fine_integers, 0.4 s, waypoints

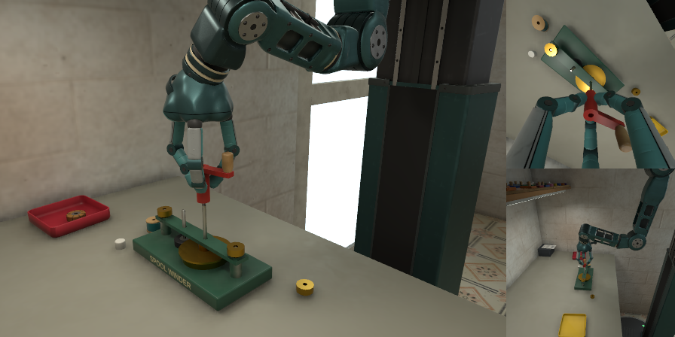R 409 2 153, 0 0 -100, -43 90 0, 14, tips 0 -15 151, 13 8 151, -13 7 151. Base. Camera 628 484 340, -51 -80 -31, -84 54 0
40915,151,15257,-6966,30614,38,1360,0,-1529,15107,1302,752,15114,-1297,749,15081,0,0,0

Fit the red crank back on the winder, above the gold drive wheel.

40924,191,14085,-6968,30611,35,40,0,-337,14526,-280,-180,14119,269,-153,14114,0,0,0
